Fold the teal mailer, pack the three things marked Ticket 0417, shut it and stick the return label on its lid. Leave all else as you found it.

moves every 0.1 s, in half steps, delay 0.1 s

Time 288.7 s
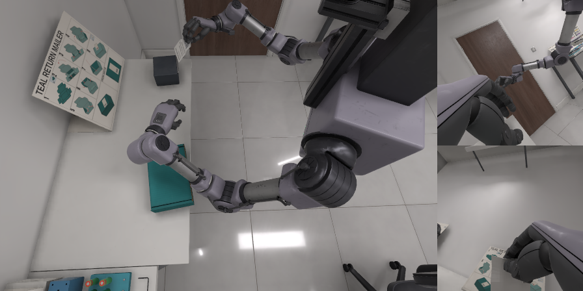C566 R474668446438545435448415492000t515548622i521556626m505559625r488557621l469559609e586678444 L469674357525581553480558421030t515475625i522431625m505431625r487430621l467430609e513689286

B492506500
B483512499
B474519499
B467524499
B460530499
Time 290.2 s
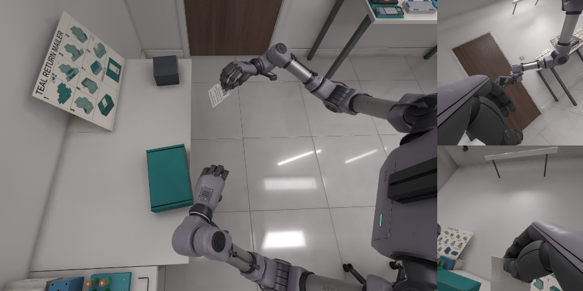C566 R516668380437544436447415493000t515548622i521556626m505559625r488556620l469559609e628678376 L509674292525581552478557421030t515475625i522431625m505431625r487430621l467430609e552689220

B473520499
Rt503518492i498476488r500498499 B482513499
B491506500
hold
hold
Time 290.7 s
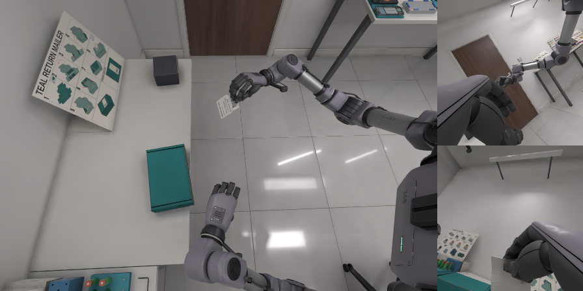C566 R522668371437545436447415493000t515548623i521556626m505558625r488556620l469559609e633678367 L515674283526581552478558421030t515475625i522431625m505431625r487430621l467430609e558689211

hold
hold
hold
hold
hold
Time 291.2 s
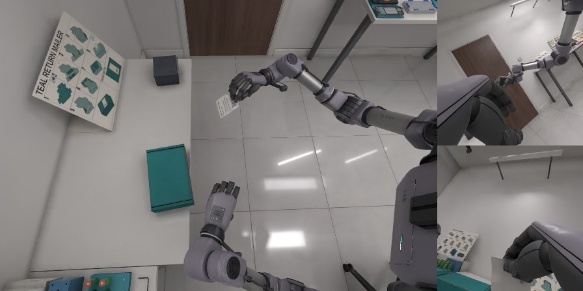C566 R522668372437544436447415493000t515548623i521556626m505558625r488556620l469559609e633678368 L515674283526581552478558421030t515475625i522431625m505431625r487430621l467430609e558689211

R473500472 L474500502500490502500
R446502442500502500500 L448502504500480502500
R429500424t504521489i498475486m500489494 L434502503498476502500
R429500426500502500500t505525486i498473484m500488494r500498499 L434500505498476502500
R434500432t505529483i498471483m500487493r500497499 L438500508501476504500
